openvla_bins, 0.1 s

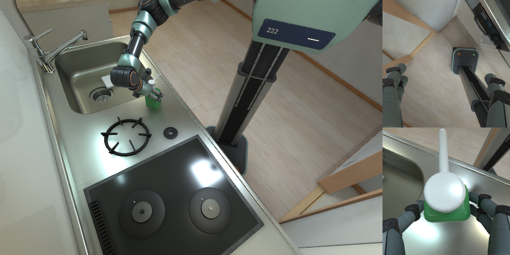R -186 -160 866, 19 6 98, 88 44 -20, 68, tips 0 -44 146, 12 42 146, -12 42 147. L 620 -82 491, -10 57 81, -97 -24 4, 126, tips 0 75 145, 12 -74 147, -12 -74 147. Camera 1574, 10 -57 -81

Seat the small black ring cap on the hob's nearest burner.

128 128 128 128 128 128 106 128 133 127 128 125 127 128 124 127 128 128 128 128 128 128 255 128 128 128 128 128 128 128 128 128
